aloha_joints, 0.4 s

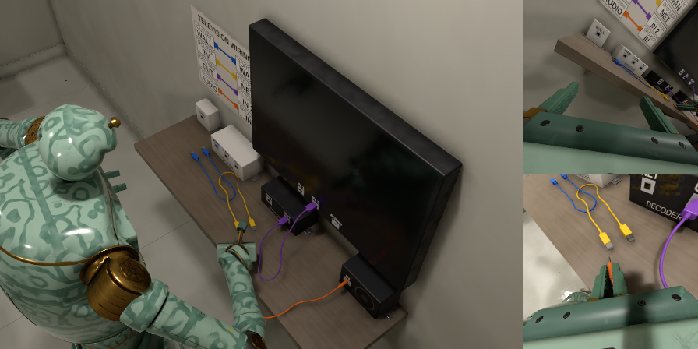R joints 52 40 -85 108 44 -38 -151, 430 -28 818, 36 64 -68, 87 -49 0, 9. L joints -44 58 -28 94 -95 -82 29, 215 418 798, 99 -10 -7, -6 -92 38, 110. Torso joints 338. Base. Camera 46 -850 2169, 33 57 -75, 86 -51 -1
[-0.774, 1.019, -0.487, 1.634, -1.660, -1.424, 0.506, 1.00, 0.904, 0.693, -1.490, 1.893, 0.767, -0.658, -2.628, 0.08, 0.338, 0.000, 0.000, 0.000]

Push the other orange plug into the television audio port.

[-0.776, 1.021, -0.486, 1.637, -1.658, -1.425, 0.505, 1.00, 0.885, 0.791, -1.338, 2.123, 0.763, -0.927, -2.352, 0.00, 0.337, 0.000, 0.000, 0.000]
